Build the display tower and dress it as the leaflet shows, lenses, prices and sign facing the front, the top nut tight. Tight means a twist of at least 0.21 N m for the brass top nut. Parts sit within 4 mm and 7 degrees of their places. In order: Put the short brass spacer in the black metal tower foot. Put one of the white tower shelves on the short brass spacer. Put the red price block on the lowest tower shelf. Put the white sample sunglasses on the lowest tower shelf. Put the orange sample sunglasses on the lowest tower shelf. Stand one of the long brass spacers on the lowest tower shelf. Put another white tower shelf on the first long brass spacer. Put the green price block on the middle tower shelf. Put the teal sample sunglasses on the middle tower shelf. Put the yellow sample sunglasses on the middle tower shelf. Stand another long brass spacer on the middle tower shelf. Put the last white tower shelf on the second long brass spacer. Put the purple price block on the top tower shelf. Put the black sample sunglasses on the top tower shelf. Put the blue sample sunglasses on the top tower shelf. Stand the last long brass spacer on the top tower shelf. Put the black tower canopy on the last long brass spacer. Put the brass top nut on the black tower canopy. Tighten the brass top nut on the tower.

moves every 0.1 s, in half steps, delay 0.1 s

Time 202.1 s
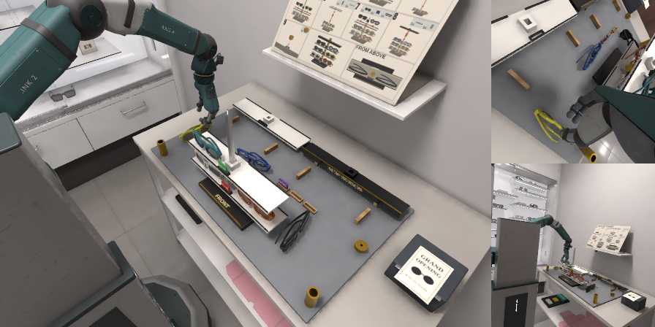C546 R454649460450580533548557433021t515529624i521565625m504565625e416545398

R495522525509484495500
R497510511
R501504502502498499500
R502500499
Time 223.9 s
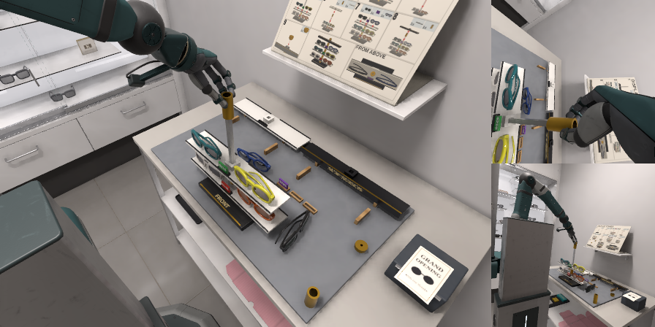C546 R483589388549587491519499598019t515528625i522562625m504563625e401498309

R500590500
R500604500
R500610500
R500604500
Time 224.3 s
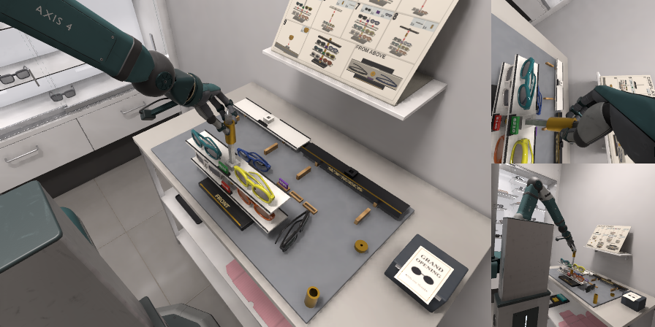C546 R483609388549587491519499598019t515528625i522562625m504562625e410500317

R500576500
R500546500
R497524499
R498514501
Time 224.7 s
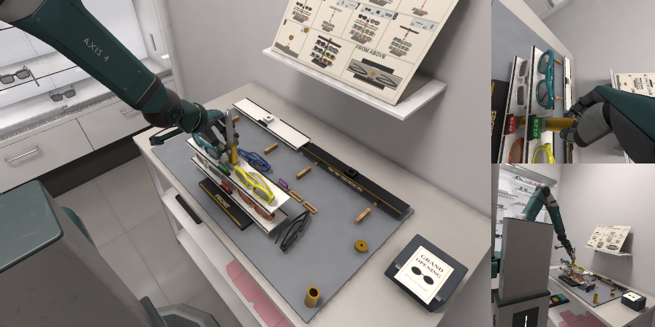C546 R483624388549587491519499598019t515528625i522562625m504562625e420504328

R500508500
R500502500
hold
hold
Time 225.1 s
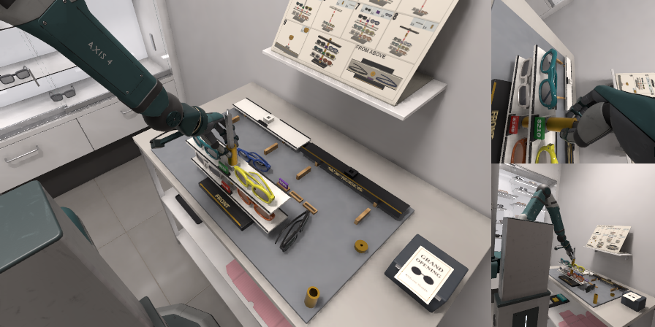C546 R483625388549587491519499598019t515529625i522562625m504562625e421505329

Rt501516495i499490496m500495498
Rt500505499i500497499m500498500
Rt500499500i500501500m500501500
Rt500497500i500503500m500503500
Rt500495500i500505500m500505500
Rt500488499i500514499m500512499
Rt500491500i499511500
Rt500495500m500507500
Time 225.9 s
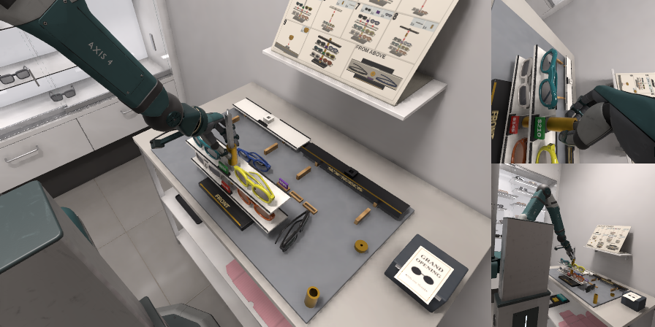C546 R483626388549587491519499598032t515522625i522569625m504569626e421505329

Ri500501500
Rt500501500
R498500501
R482494504500496500500
R464486505500492500500t500506500i500496500m500494500
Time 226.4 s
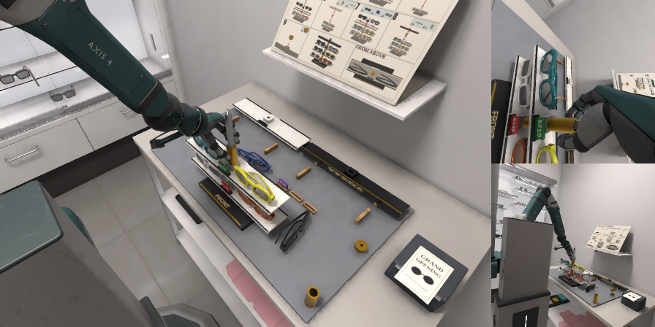C546 R482626388549587491519499598043t515518624i522576625m504576626e421505329

R452480507500490500500
R443480512498486501500m500494500
R426486524497478499500t500504500i500496501m500494500
R407498536499470496500t500504500m500494500
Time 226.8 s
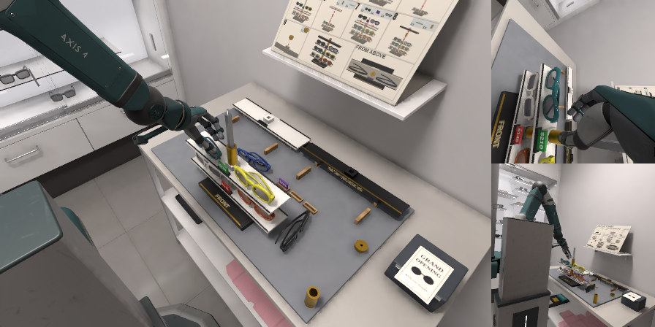C546 R471621391550586495509500600033t515523625i522572625m504570626e415502326

R393516547498464494500t500504500i500495500m500494500
R389536555499460492500t500505500i500493500m500494500
R397558558503460489500t500505500i500493500m500494500
R411578558510464486500t500505500i500494500m500494500
